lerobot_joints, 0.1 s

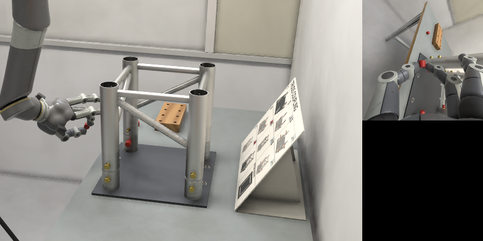R joints 20 78 6 126 100 74 158, 462 140 113, 49 70 -52, 62 13 77, 13, tips 0 -20 175, 30 95 176, 0 16 177, -30 95 176. Torso joints 980. Base. Camera 873 -1245 775, -7 91 -41, 99 9 4
{"j1.pos": 19.7, "j2.pos": 77.5, "j3.pos": 5.8, "j4.pos": 125.6, "j5.pos": 100.3, "j6.pos": 74.3, "j7.pos": 158.1, "grip.pos": 9, "thumb_x.pos": 0.0, "thumb_y.pos": -20.5, "thumb_z.pos": 175.3, "index_x.pos": 30.3, "index_y.pos": 94.7, "index_z.pos": 176.0, "middle_x.pos": 0.0, "middle_y.pos": 15.8, "middle_z.pos": 177.4, "ring_x.pos": -30.3, "ring_y.pos": 95.0, "ring_z.pos": 175.9, "t1.pos": 980.3, "forward.pos": 0.0, "left.pos": 0.0, "turn_left.pos": 0.0}

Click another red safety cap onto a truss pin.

{"j1.pos": 19.9, "j2.pos": 77.8, "j3.pos": 6.2, "j4.pos": 123.1, "j5.pos": 101.4, "j6.pos": 73.6, "j7.pos": 163.8, "grip.pos": 0, "thumb_x.pos": 0.0, "thumb_y.pos": -14.5, "thumb_z.pos": 173.3, "index_x.pos": 30.3, "index_y.pos": 94.8, "index_z.pos": 175.9, "middle_x.pos": 0.0, "middle_y.pos": 6.5, "middle_z.pos": 174.0, "ring_x.pos": -30.3, "ring_y.pos": 95.6, "ring_z.pos": 176.0, "t1.pos": 980.2, "forward.pos": 0.0, "left.pos": 0.0, "turn_left.pos": 0.0}
